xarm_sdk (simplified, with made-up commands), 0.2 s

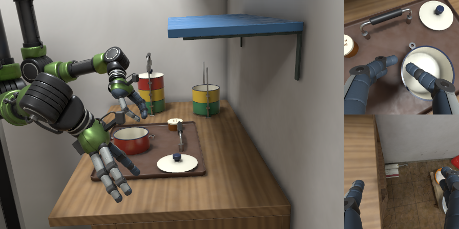R 390 -537 120, 53 -30 -79, -22 -95 21, 126, tips 0 -75 146, 12 74 147, -12 74 147. L 448 -58 101, 46 -36 -81, -62 -78 0, 22, tips 0 16 145, 12 -15 147, -12 -32 147. Base. Camera 393 -1177 467, 14 94 -31, 98 -17 -5
right.set_servo_cartesian([389.7, -536.8, 119.5, 165.4, -34.9, -4.6])
right.set_gripper_position(850)
right.move_thumb(0.0, -74.9, 145.6)
right.move_index(11.5, 73.7, 146.7)
right.move_middle(-11.5, 73.7, 146.7)
left.set_servo_cartesian([448.3, -58.2, 100.6, 179.9, -35.7, -38.3])
left.set_gripper_position(148)
left.move_thumb(0.0, 15.6, 145.1)
left.move_index(11.5, -15.2, 146.9)
left.move_middle(-11.5, -31.9, 146.8)
base.move(0.0, 0.0, 0.0)

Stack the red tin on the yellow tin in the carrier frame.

right.set_servo_cartesian([389.8, -536.6, 119.6, 165.3, -34.9, -4.5])
right.move_index(11.5, 73.6, 146.8)
right.move_middle(-11.5, 73.6, 146.8)
left.set_servo_cartesian([446.0, -61.0, 99.2, 179.9, -35.9, -39.0])
left.set_gripper_position(115)
left.move_thumb(0.0, 16.6, 145.5)
left.move_middle(-11.5, -19.9, 146.8)
